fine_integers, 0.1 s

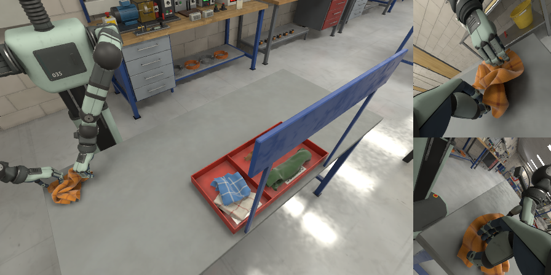R 367 -239 29, 0 0 -100, -4 100 0, 35, tips 12 15 104, 18 63 106, 3 63 106, -11 64 102. L 415 -110 34, -1 -1 -100, -62 79 0, 0, tips 11 -37 104, 18 -39 104, 3 -37 105, -11 -38 102. Base. Camera 1115 25 770, -58 39 -72, 57 82 -1
36745,-23854,2944,686,-31365,-32,3516,1232,1547,10434,1782,6342,10563,295,6304,10562,-1065,6358,10190,41502,-11000,3418,10203,-29597,93,0,1055,-3690,10380,1822,-3877,10432,257,-3686,10465,-1066,-3813,10248,0,0,0

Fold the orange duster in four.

36732,-23790,2058,669,-31374,-41,3517,1216,1548,10468,1850,6375,10537,250,6367,10524,-1062,6366,10186,41507,-11001,3411,10203,-29594,91,0,1610,-6245,8997,1566,-2361,9569,469,-3031,10067,-1063,-3887,10244,17,14,3
